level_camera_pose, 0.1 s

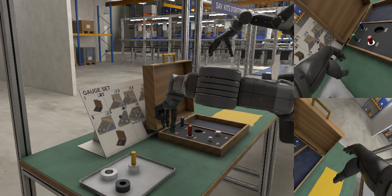R 408 84 1399, 0 100 0, -85 0 53, 96, tips 15 -12 123, 21 106 124, 4 106 125, -13 107 122, -28 104 102. L 88 351 974, 0 100 2, 37 2 -93, 36, tips 15 -21 124, 24 -72 126, 6 -72 125, -10 -41 65, -21 -38 58. Base. Camera 473, 0 23 97, 100 0 0
R602521600500600500415500553096t500500500i500500500m500500500r500500500l500500500 L522588494500600502537502407036t500500500i500500500m500500500r500500500l500500500 B500500500

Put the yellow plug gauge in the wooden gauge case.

L513588483499600501537501407036
